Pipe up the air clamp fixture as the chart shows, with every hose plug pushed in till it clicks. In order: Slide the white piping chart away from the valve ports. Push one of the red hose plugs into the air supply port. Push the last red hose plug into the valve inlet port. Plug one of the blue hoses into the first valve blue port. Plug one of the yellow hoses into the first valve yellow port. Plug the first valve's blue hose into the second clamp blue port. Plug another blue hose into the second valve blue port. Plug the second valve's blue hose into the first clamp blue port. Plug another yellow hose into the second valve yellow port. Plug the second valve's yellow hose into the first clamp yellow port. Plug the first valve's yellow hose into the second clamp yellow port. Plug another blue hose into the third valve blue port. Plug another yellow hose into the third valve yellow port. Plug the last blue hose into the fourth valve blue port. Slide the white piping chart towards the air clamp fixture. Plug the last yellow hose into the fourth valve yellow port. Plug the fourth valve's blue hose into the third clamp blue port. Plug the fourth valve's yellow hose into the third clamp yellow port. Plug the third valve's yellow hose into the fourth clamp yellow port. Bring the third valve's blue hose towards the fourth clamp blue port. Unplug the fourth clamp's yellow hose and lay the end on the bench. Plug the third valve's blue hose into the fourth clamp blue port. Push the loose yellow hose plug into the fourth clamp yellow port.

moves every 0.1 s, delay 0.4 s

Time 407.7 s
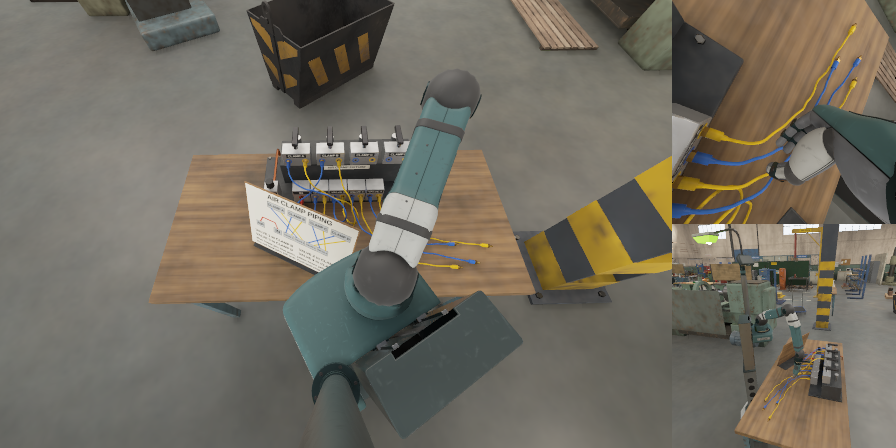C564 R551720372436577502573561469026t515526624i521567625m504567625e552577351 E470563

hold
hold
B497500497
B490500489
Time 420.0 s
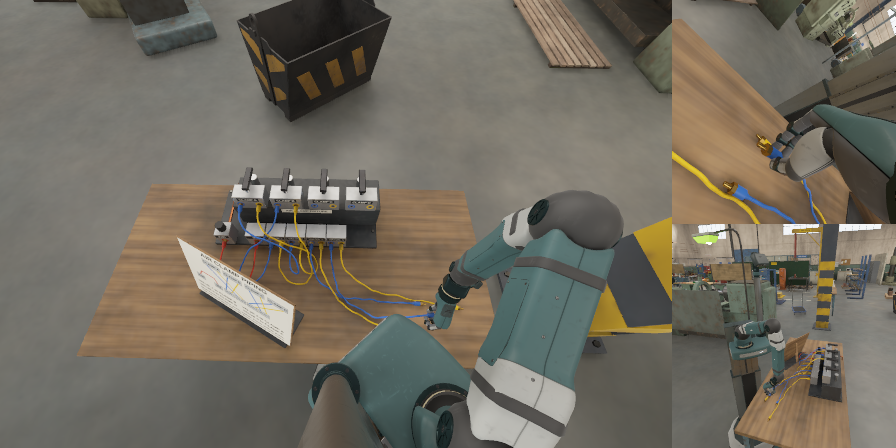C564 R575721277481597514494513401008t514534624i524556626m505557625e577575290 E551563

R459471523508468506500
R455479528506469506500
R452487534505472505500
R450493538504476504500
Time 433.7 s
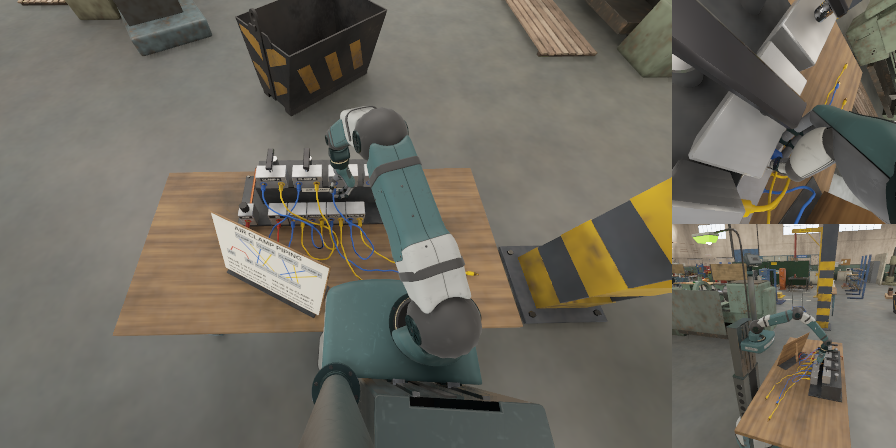C564 R498705387449585485584545469008t513534624i524556626m505557625e520588338 E503563

hold
R500497503
R500496504
R500495504
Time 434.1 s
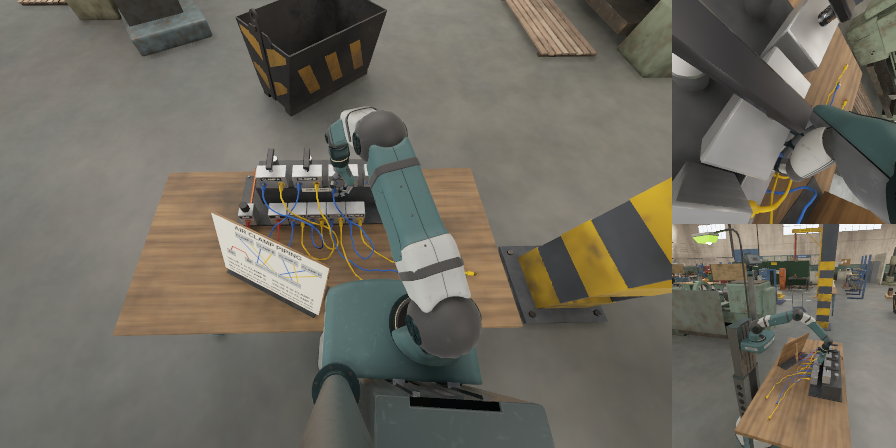C564 R498705389449585485584545469007t512534624i524556626m505557626e520588338 E503563

R500494505
R500495506
R500496507
hold
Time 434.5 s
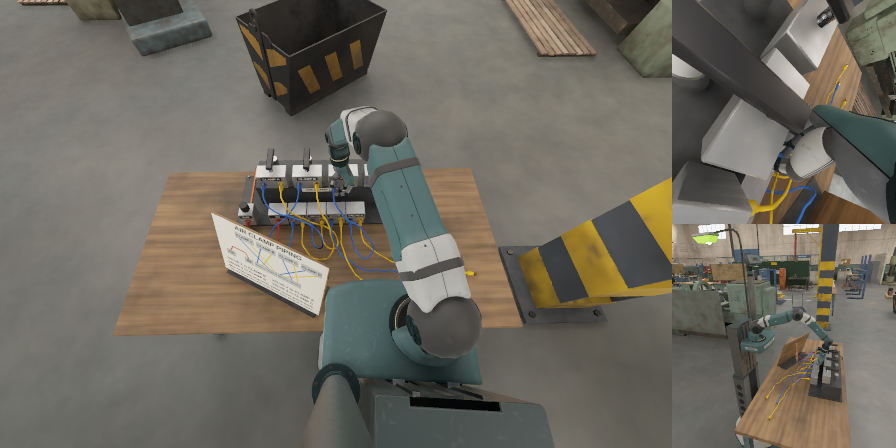C564 R498705389449585485584545469007t512534624i524556626m505557626e520588338 E503563

R499497505
hold
hold
R500500500500500500500
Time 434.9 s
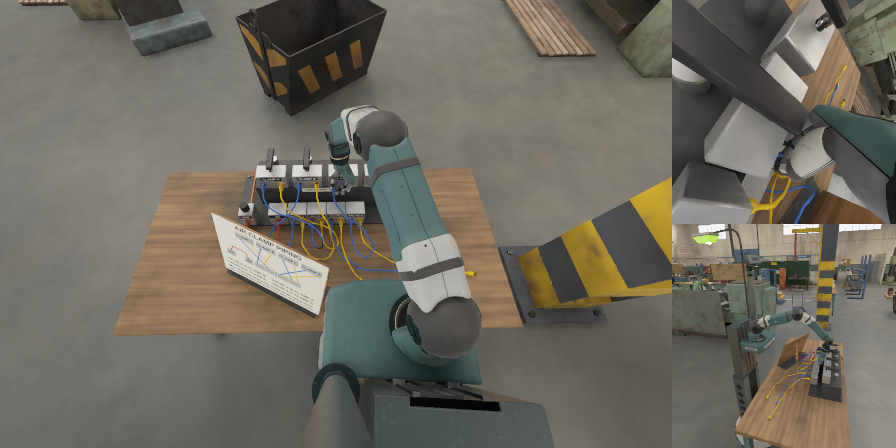C564 R498704390449585485584545469007t512535623i524556626m504557625e520588338 E503563

hold
R500500501
hold
R500500500
hold
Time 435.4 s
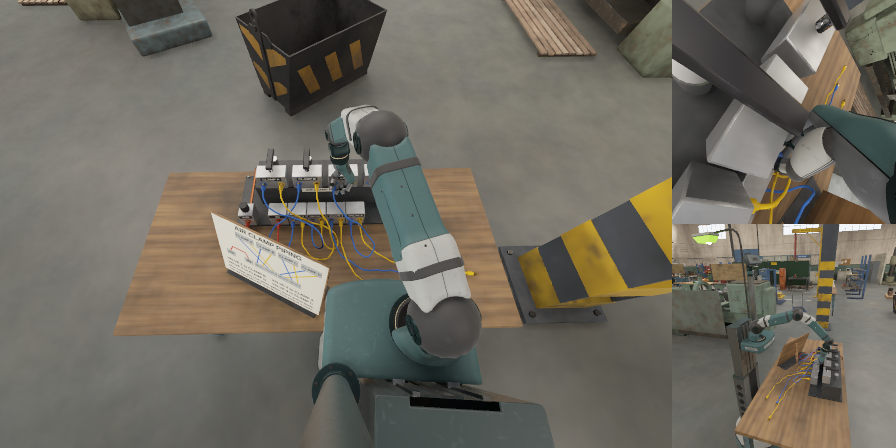C564 R498704389449585484584545469007t512534623i524556626m505557625e520588338 E503563

hold
hold
Rt505523492
Rt505519493i496485494m500493497
Rt504508498i497495497m500501499
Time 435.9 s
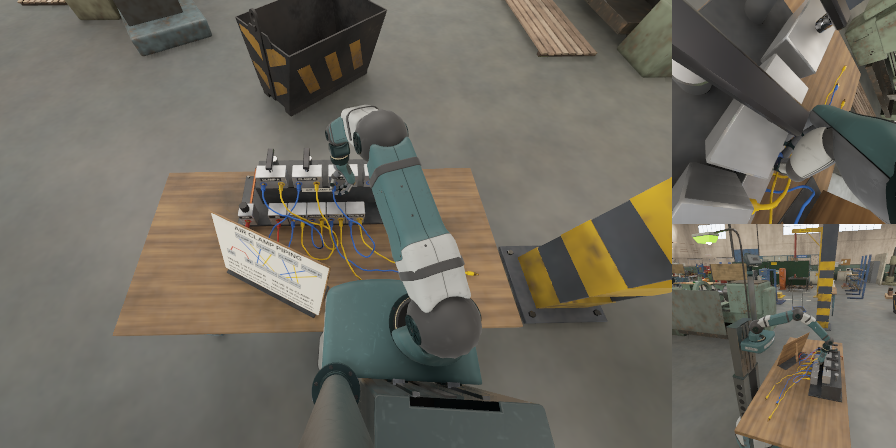C564 R498704389449585484584545469007t512534624i524556626m505557625e520588338 E503563

Rt503496500i497507499m500508500
Rt503493501i498510499m500509500
Rt503492501i499510500m500509501
Ri499507500m500504500
Rt501498500i499502500
hold
R500499500503499501500i500499500
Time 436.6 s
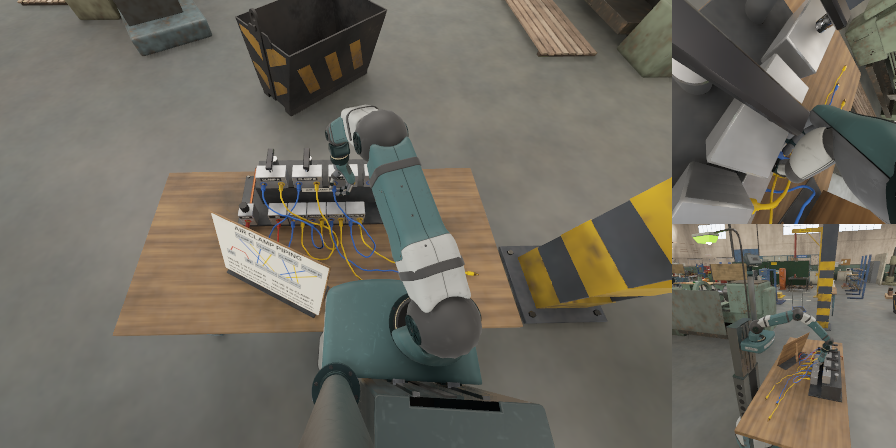C564 R498704389449585485584545469022t515529624i522565625m504566625e520588338 E503563

R500499501508497504500
R501499501512495505500
R501500499512495505500t499500500
R501501497511495504500
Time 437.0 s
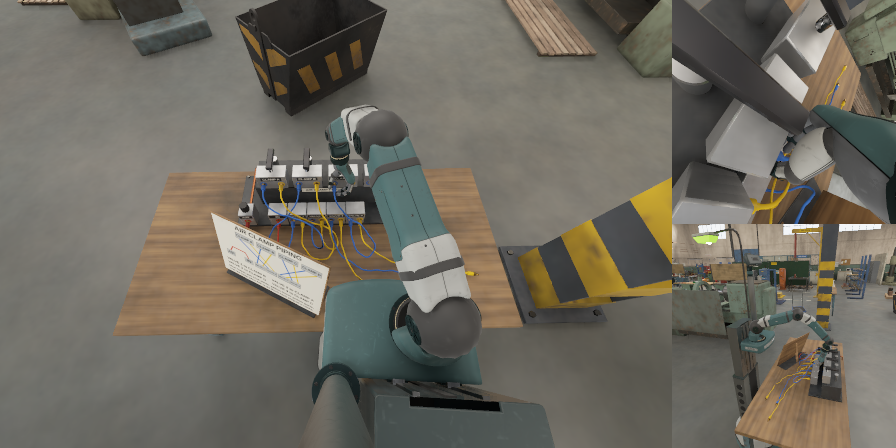C564 R498704389449585486584546470025t516527624i521567625m504567625e521587338 E503563

R501501497511495504500
R501501498512495504500
R501501497512495504500
R501501498509496503500
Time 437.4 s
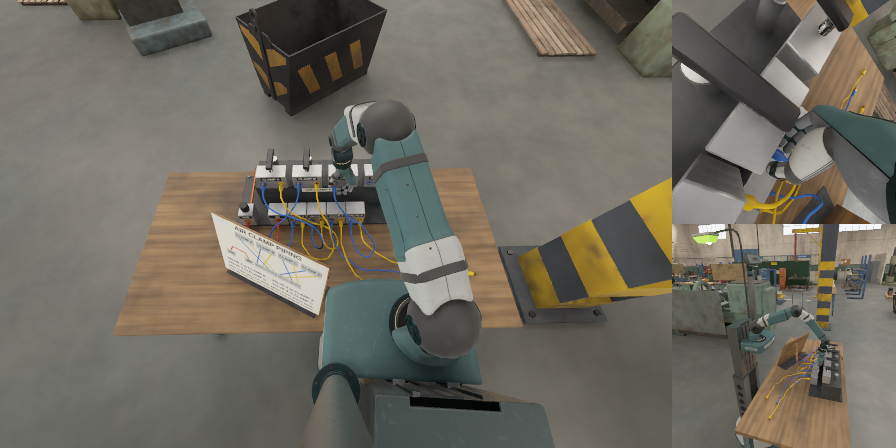C564 R498704390443582495582555484025t515527624i521567625m504567625e522579335 E503563

R501500499
hold
hold
R499501499500500500500
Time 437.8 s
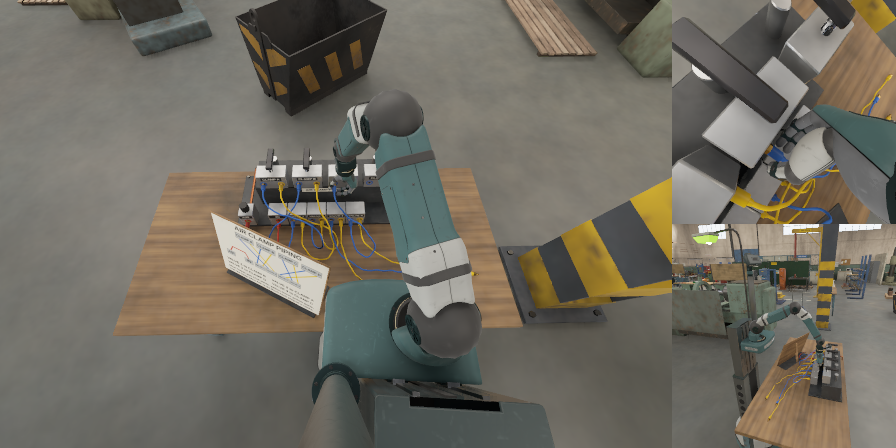C564 R498704389439579504579561499025t515527624i521567625m504567625e523574333 E503563

R499502499
R499502499
hold
hold
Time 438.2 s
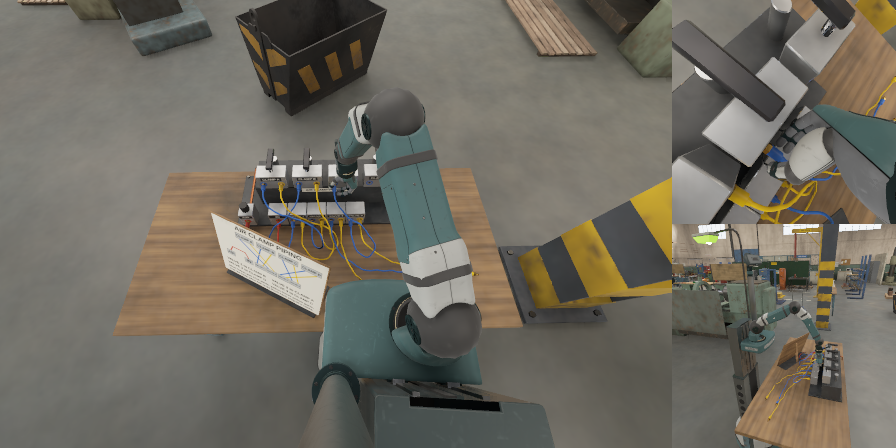C564 R498704389439579504579561500025t515527624i521567625m504567625e523574333 E503563

hold
Rt500505500i500496500m500495500
hold
Ri500496500
Rt500504500i500496500m500495500
Rt500504500i500496500m500495500
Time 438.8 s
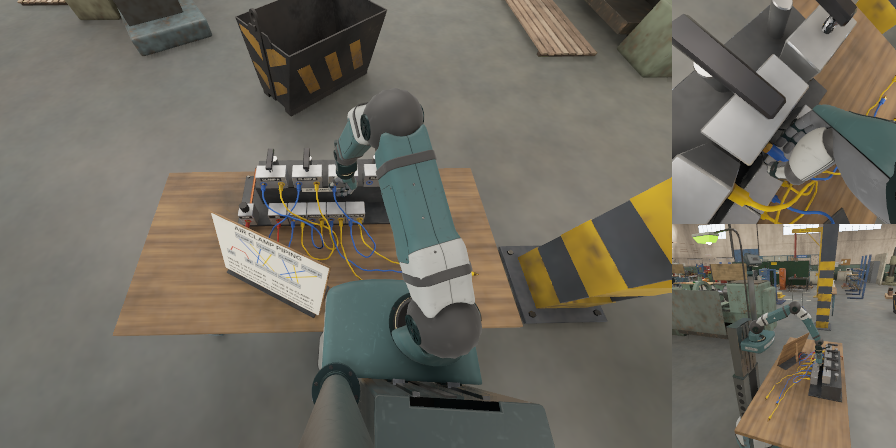C564 R498705389439579504579561500021t515529624i521565625m504565625e523574333 E503563

Rt500504500i500496500m500495500
Rt500499500i500501500m500495500
Rt501505498i500497499m500499499
Rt502515495i499490496m500495497
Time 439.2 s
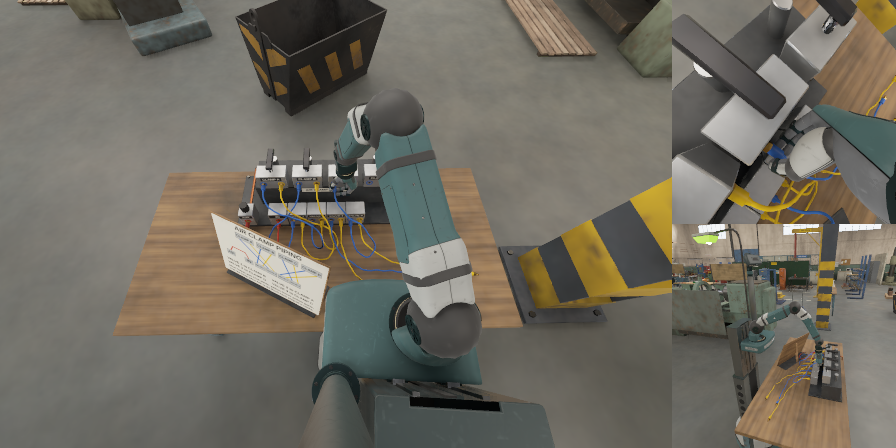C564 R498705389439579504579561500013t515533624i521562625m504560625e523574333 E503563

Rt502524492i499484495m500493496
R500500502t502524491i499484494m500492496
R501499504498500500500
R501497506497500499500
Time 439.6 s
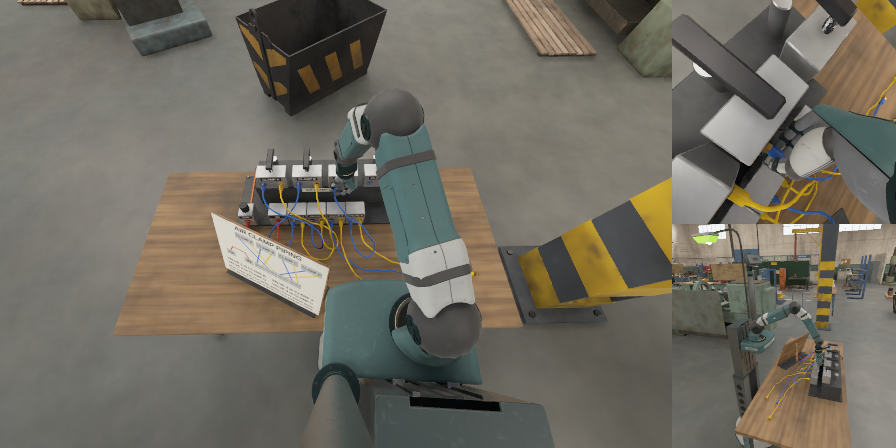C564 R498705389439579504579561500009t515535624i521560625m504558625e523574333 E503563

R500496508
R500496510499500500500
R499497512
R499498512500500500500
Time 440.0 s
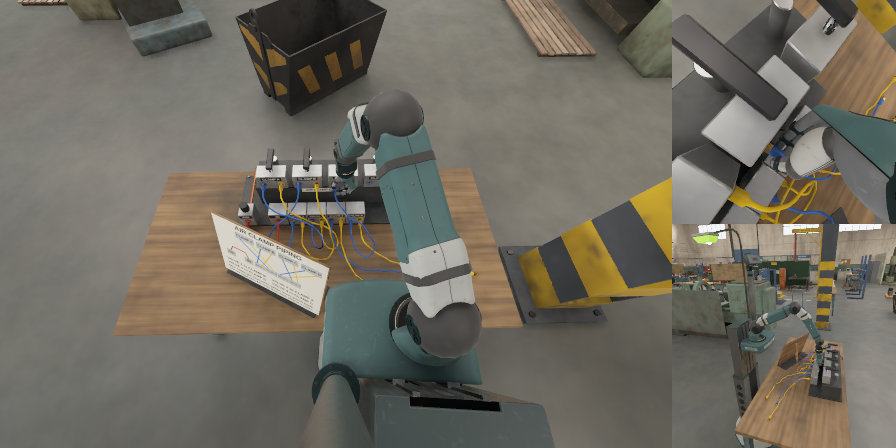C564 R498704390440580502580560499008t513535624i520560625m504558625e523575334 E503563

R498497514
R498497514
hold
hold
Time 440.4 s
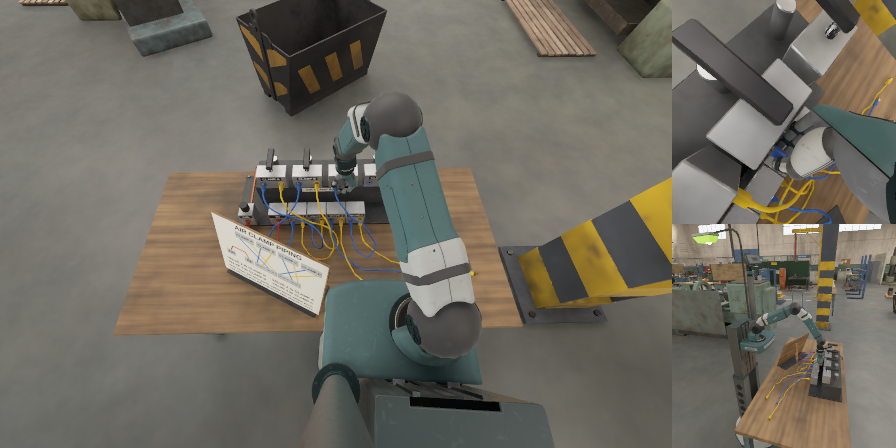C564 R498704391440580500580560497008t511536623i520560625m504559625e523577335 E503563

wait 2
R499496513
R498495514
R497495514
R497494514
R498494514
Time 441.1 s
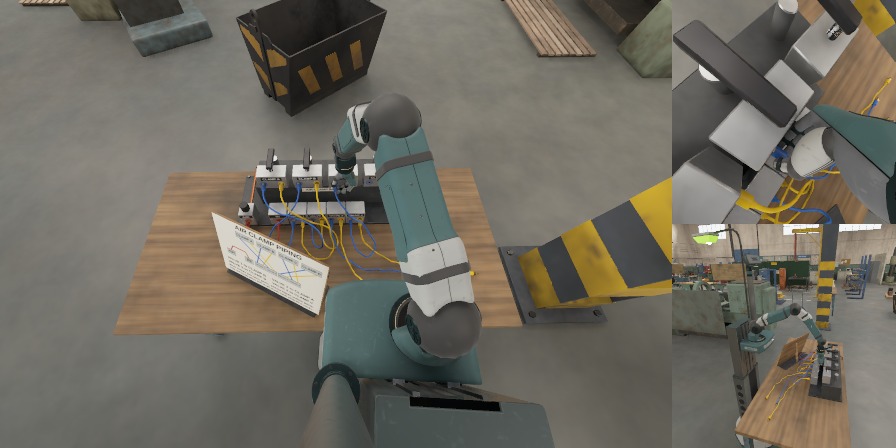C564 R498704392440580500580560497008t509537623i520560625m503560625e523577335 E503563

R498495514
R497496514
hold
R498497514
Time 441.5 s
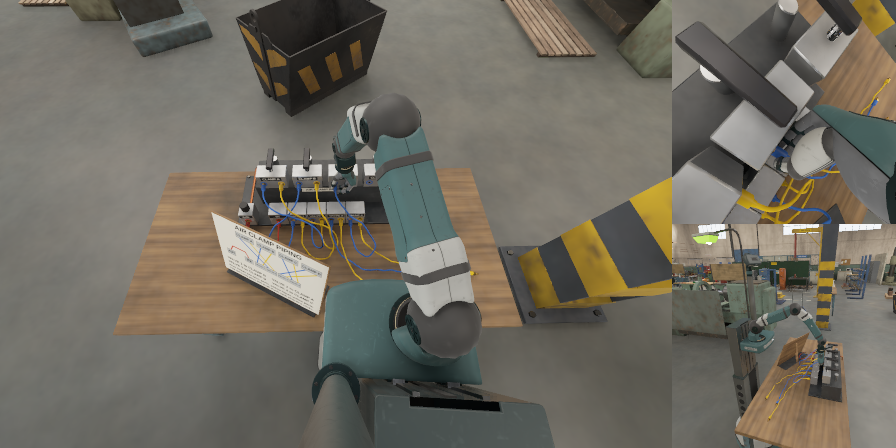C564 R498704392440580500580559497008t509538623i520561626m503560626e522577335 E503563

hold
R500497513
hold
R499496510
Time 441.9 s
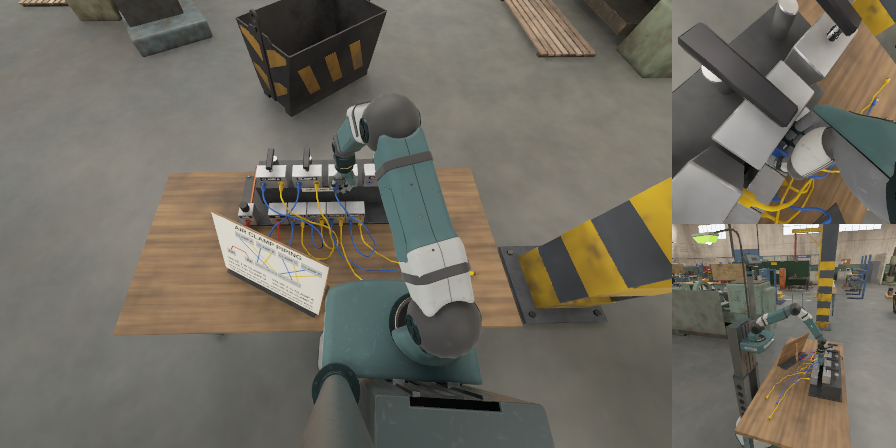C564 R498704392441580500580559496008t509538623i520562626m503561626e522578336 E503563

hold
hold
R500497507
R500498504501500500500
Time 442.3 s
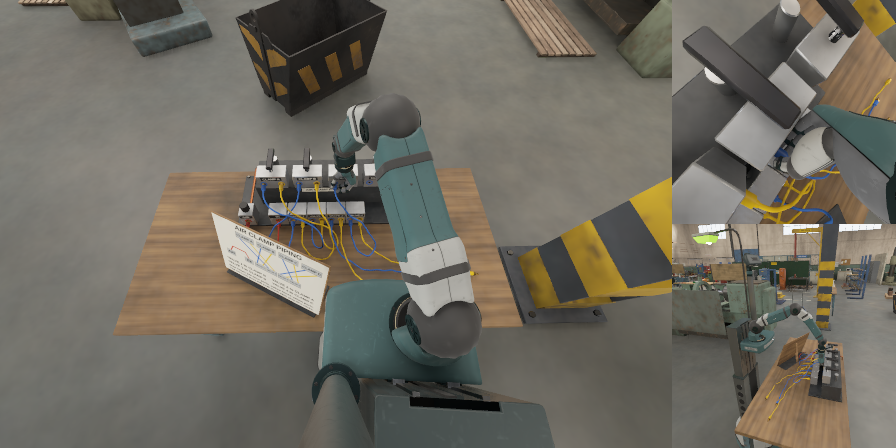C564 R498704393440580500580560497008t510538623i520561626m503560626e523578335 E503563

R500499501500500500500
R500500498
R500500498
hold
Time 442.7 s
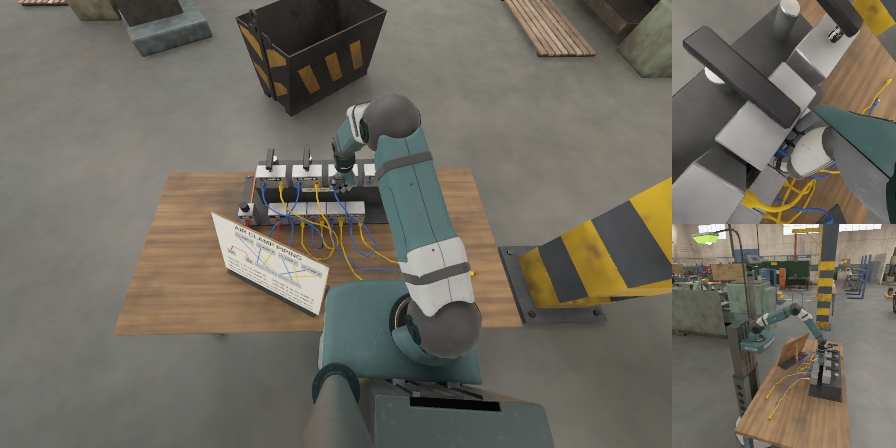C564 R498704392440580500580560497008t511538623i520561626m503560626e523577335 E503563

Rt505514495i500487496m501493497
Ri500488496
hold
hold
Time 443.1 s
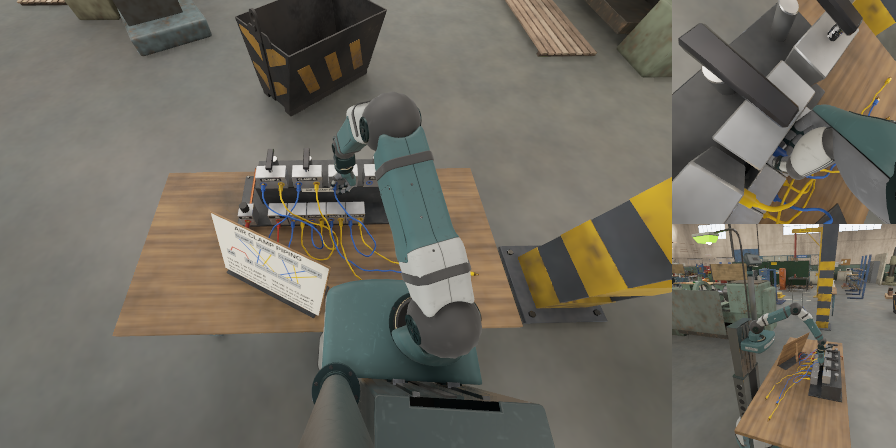C564 R497704391440580500580560497008t512537623i521561626m504559625e522577334 E503563

hold
R500500499
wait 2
Rt503512496i498489497m500494498
Rt502503499i499496498m500500499
Rt502493500i499503499m500506499
Rt502490501i500506500m500508500
Rt502490501i500506500m499508500
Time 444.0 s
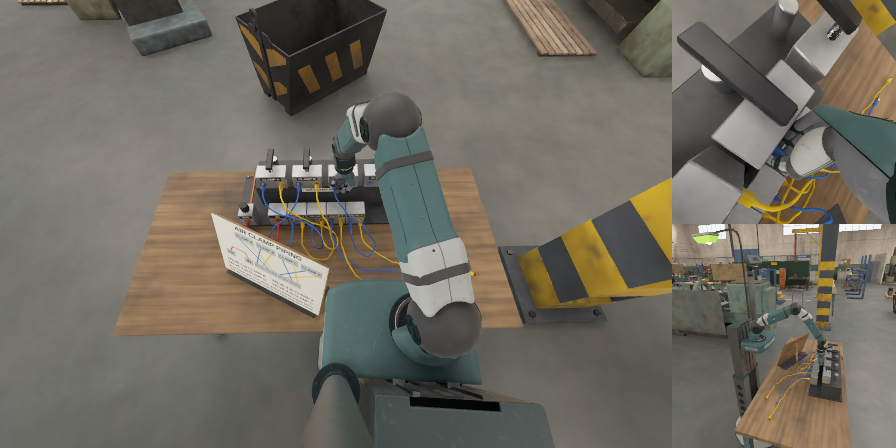C564 R498704391440580500580560497009t513537624i522561626m505559626e522576334 E503563

Rm500504500
Rt500498500m500501500
hold
R503495498
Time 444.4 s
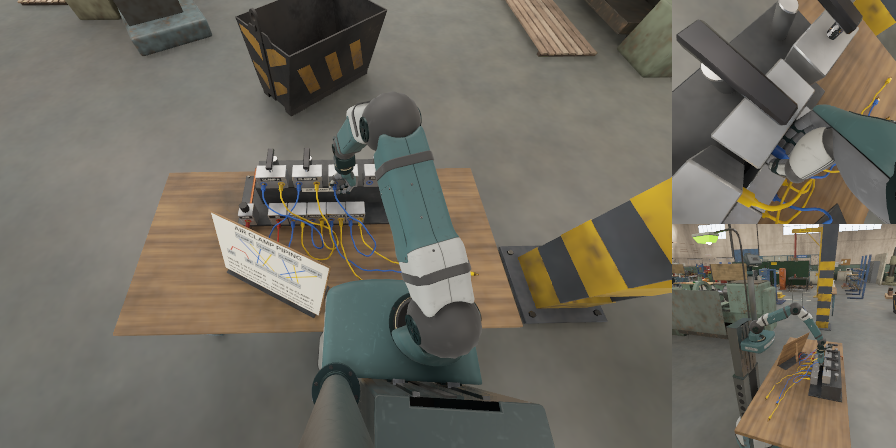C564 R498704391440580500580560497025t515527624i521567625m504567625e522576334 E503563

R508488494500501500500i500499500
R513479485500502500500
R515471472499502500500
R519473459497507499500
R525484449494516498500
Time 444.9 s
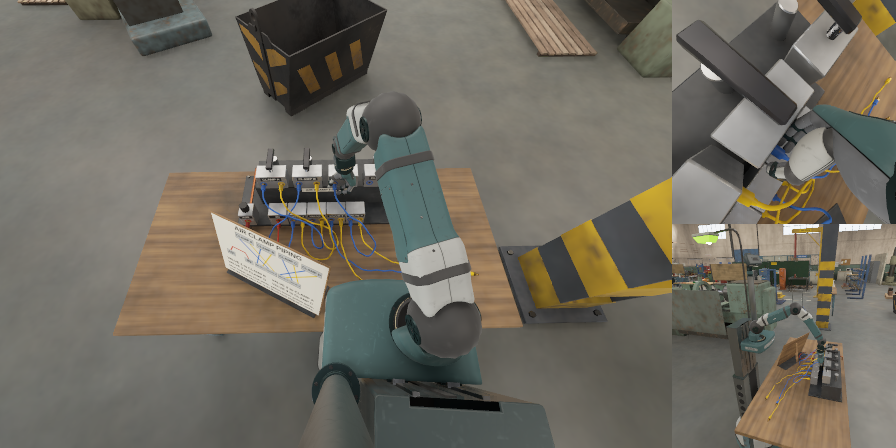C564 R498703390440580500580560497027t515526624i521568625m504568625e523574333 E503563

R530497446491524496500
R532506448489528495500
R530510454489527494500
R526510461491524494500
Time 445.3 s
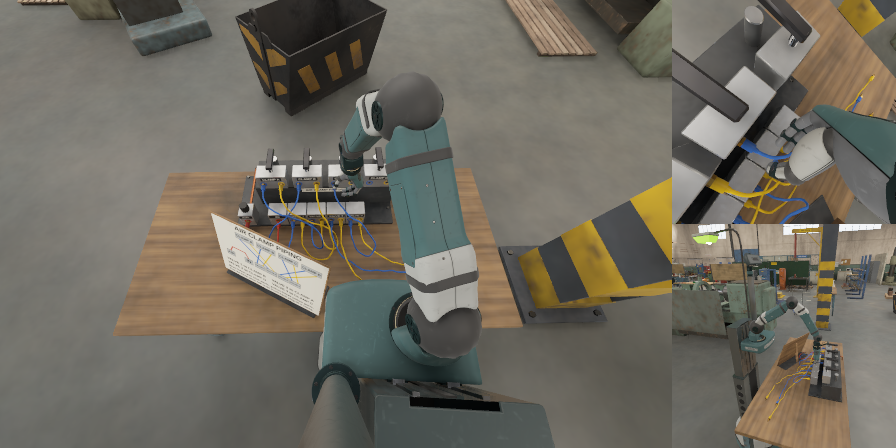C564 R506693377441581504580559489026t515526624i521567625m504568625e528560325 E503563

R520508470493519495500
R513505479494514496500
R507503488496508497500
R502502494
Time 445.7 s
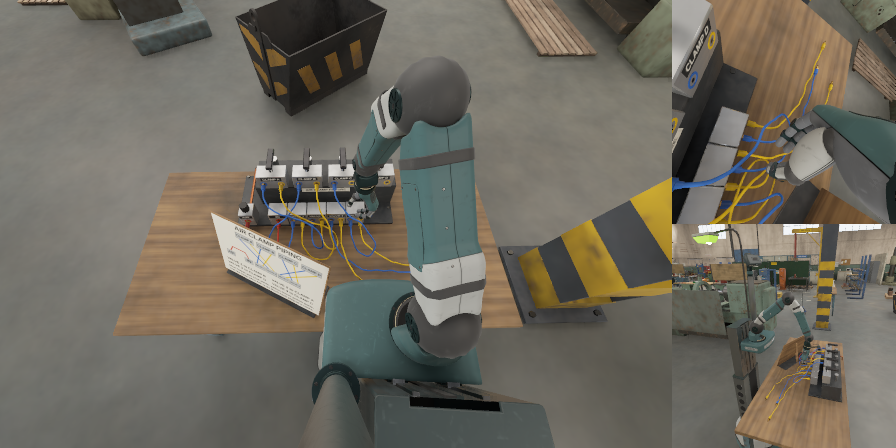C564 R519695357450586513573549452026t515526624i521567625m504568625e532556322 E503563

hold
R500500500500500500500
hold
B497500498
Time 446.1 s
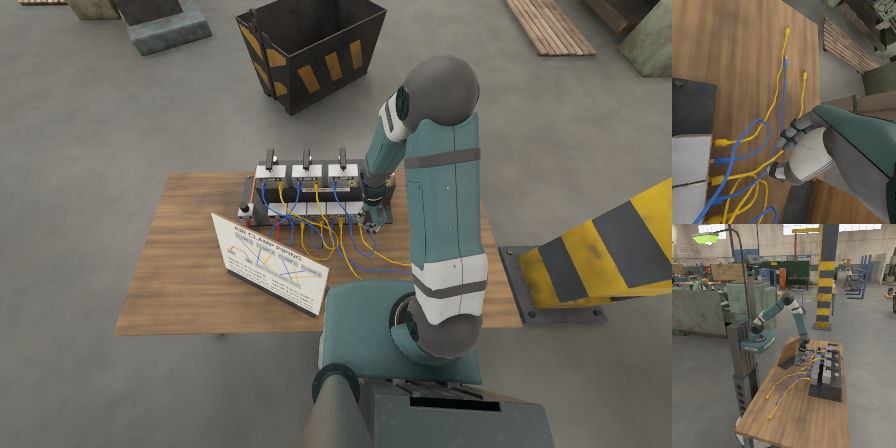C564 R525697350457589516565542437026t515526624i521567625m504568625e533556323 E503563

B489500494
B476500489
B463500486
B452500483
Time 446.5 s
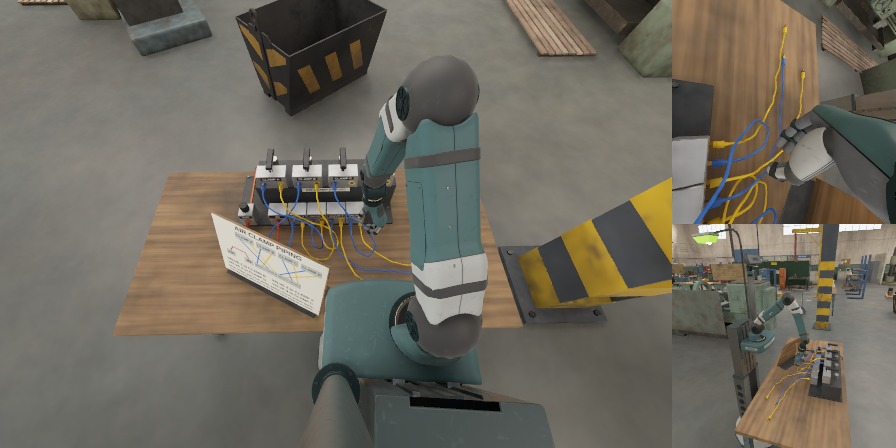C564 R525697350457589516565542437026t515526624i521567625m504568625e533556322 E503563

B444500478
B437501473
B435501470
B434501469
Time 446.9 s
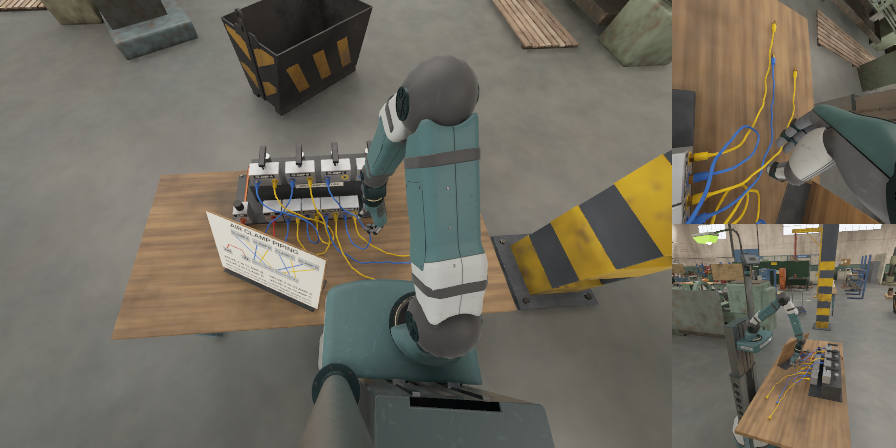C564 R525697350457589516565542437026t515526624i521567625m504568625e533556322 E503563

B437500470
B442500471
B450500474
B459500478
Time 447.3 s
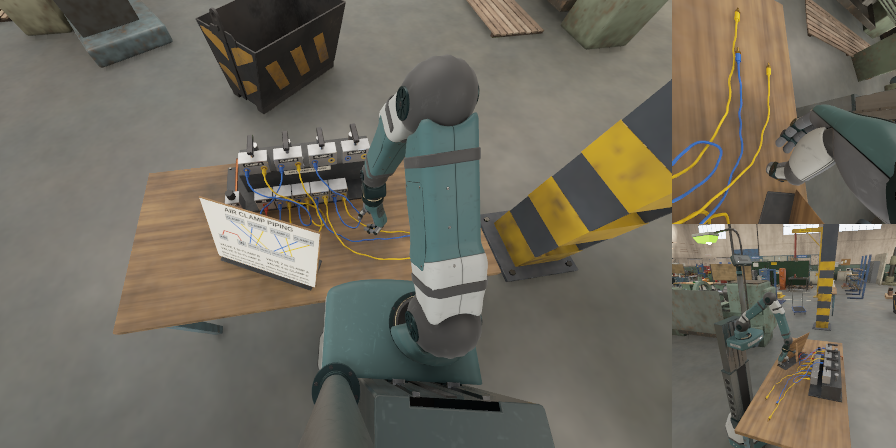C564 R525697350457589516565542437026t515526624i521567625m504568625e533556323 E503563

B471499484
B484499491
B498499492
B511499484
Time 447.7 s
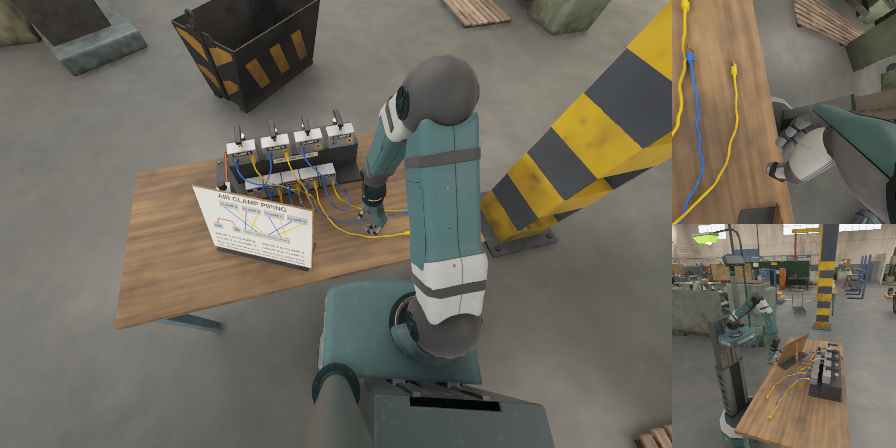C564 R525697350457589516565542437026t515526624i521567625m504568625e533556323 E503563

B524498471
B536498457
B547497446
R502501502 B555496437
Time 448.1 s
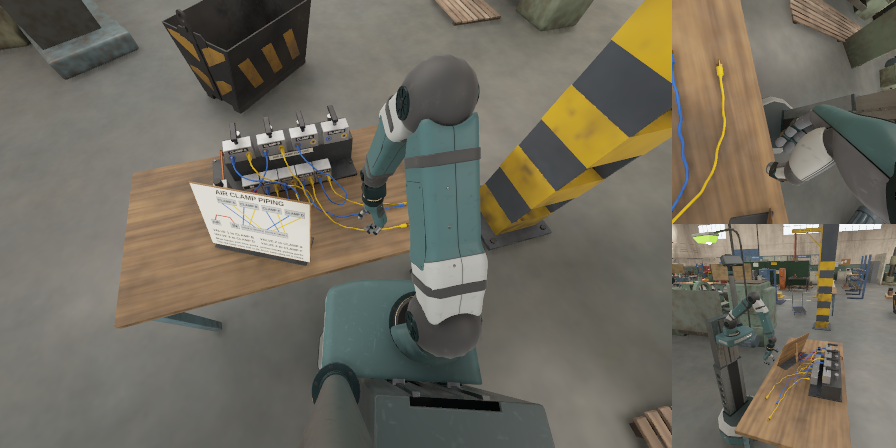C564 R525697350457589516565542437026t515526624i521567625m504568625e533556324 E503563

B561495429
R502500501 B565495427
B566495425
B565495427
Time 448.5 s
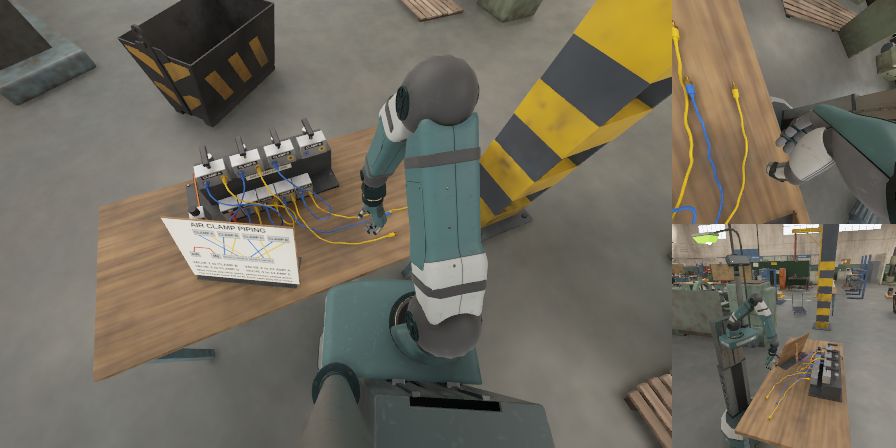C564 R525697350457589516565542437026t515526624i521567625m504568625e531556319 E503563

B561495430
B554496439
B546497449
B536498460
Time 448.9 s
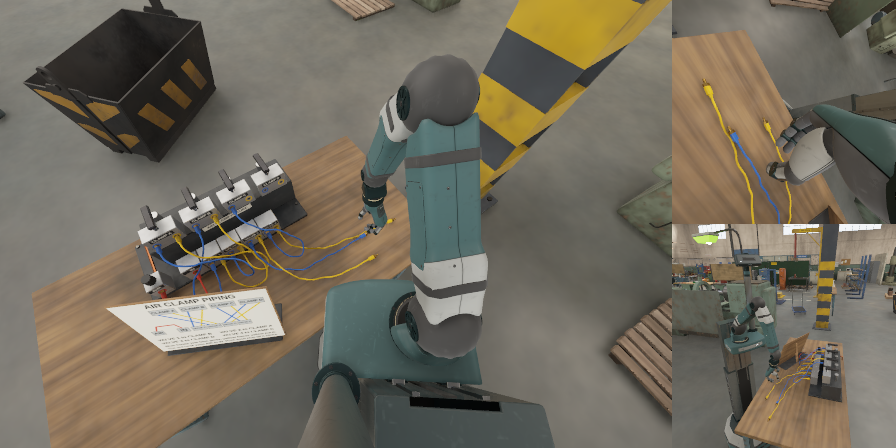C564 R525697350457589516565542437026t515526624i521567625m504568625e533556322 E503563

B524498473
R499499498 B511499488
R498499497
hold
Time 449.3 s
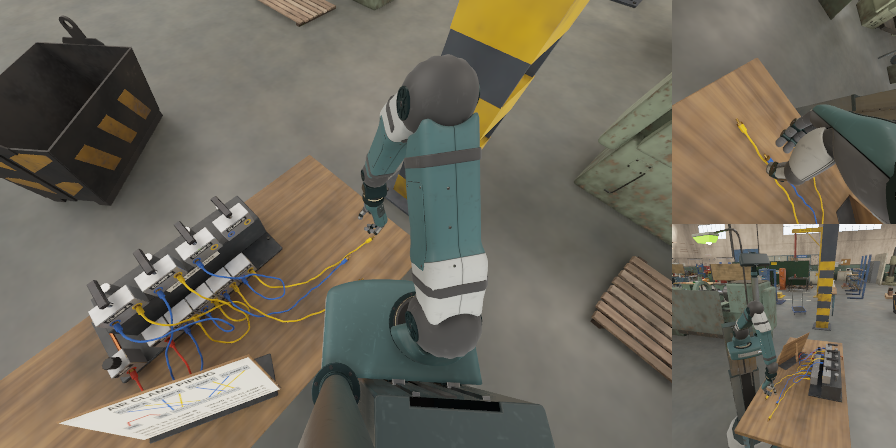C564 R525697350457589515565542437026t515526624i521567625m504568625e533556322 E503563

hold
hold
hold
hold
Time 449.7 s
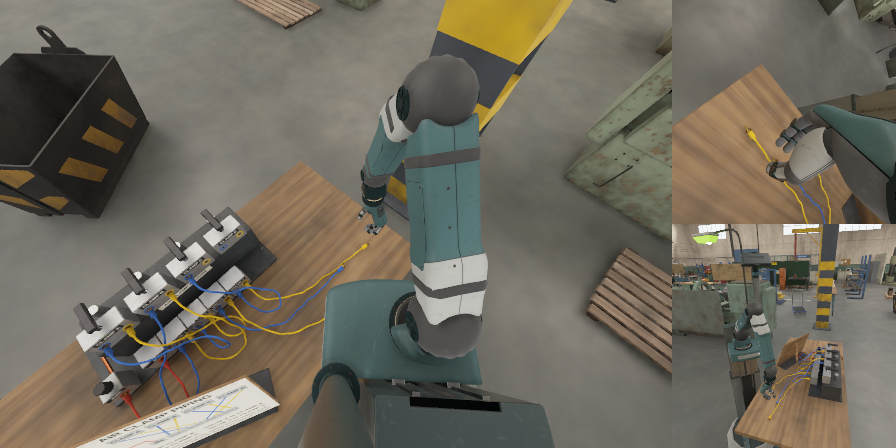C564 R525697350457589516565542437026t515526624i521567625m504568625e533556323 E503563

hold
hold
R500508502497504498500t500503500i500497500m500497500
R499517503493509496500t500505500i500495500m500495500
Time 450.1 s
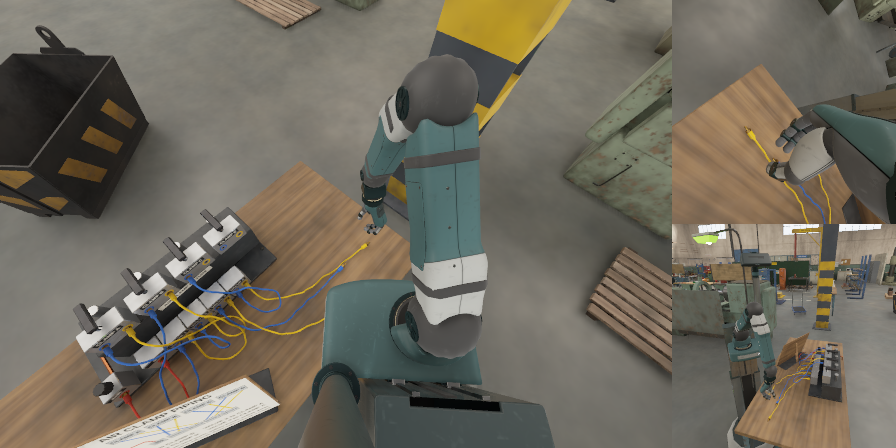C564 R525697350457589516565542437026t515526624i521567625m504568625e533556323 E503563

R497530505488515492500m500495500
R496539508485519488500t500504500i500495500m500495500
R496547509483521485500t500504500i500495500m500495500
R497550509484520484500t500504500i500495500m500495500
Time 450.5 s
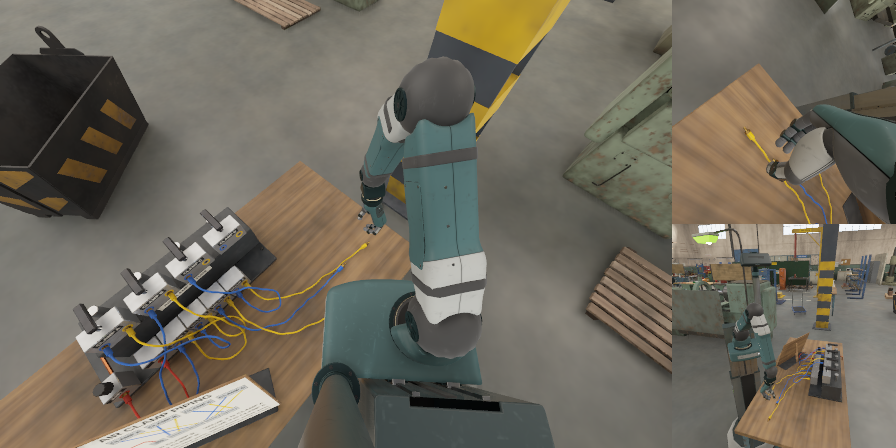C564 R524700350461591514562537431022t515528624i521565625m504565625e532560326 E503563

R498548506489515487500t500504500i500495500m500495500
R499542504494509491500t500504500i500495500m500495500
R500532502498504496500t499504500i500495500m500495500
R500522501t499504500i500494500m500495500
